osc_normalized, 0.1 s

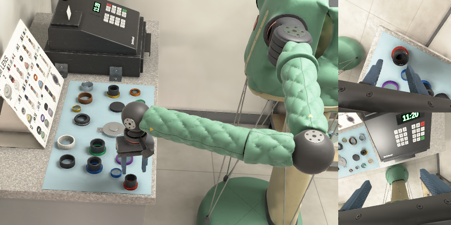R 637 -88 471, 0 0 -100, 0 -100 0, 110. L 569 631 60, 0 0 -100, 96 26 0, 52. Camera 501 1866 1214, -2 -80 -60, -100 -4 8

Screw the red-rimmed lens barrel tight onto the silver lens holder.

[0.000, 0.000, 0.000, 0.000, 0.000, 0.000, -1.00, 0.012, 0.027, -0.007, -0.003, 0.004, -0.022, 0.05]
